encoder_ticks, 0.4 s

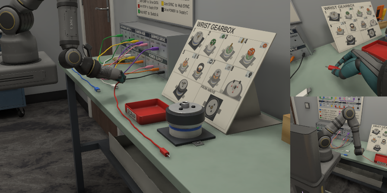R joints 39 42 -21 130 -65 -66 87, 380 -206 862, 54 59 -59, 70 -71 -7, 2, tips 14 29 104, 13 49 104, 6 38 53. Torso joints 567. Base. Camera -45 -1522 1224, 35 89 -30, 93 -38 -4
2491,2526,1810,3526,1312,1293,3033,2,14,29,104,13,49,104,6,38,53,567,0,0,2048

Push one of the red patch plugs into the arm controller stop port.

2370,2434,1906,3662,1706,1414,2981,0,15,36,102,14,41,101,6,38,52,567,0,0,2048
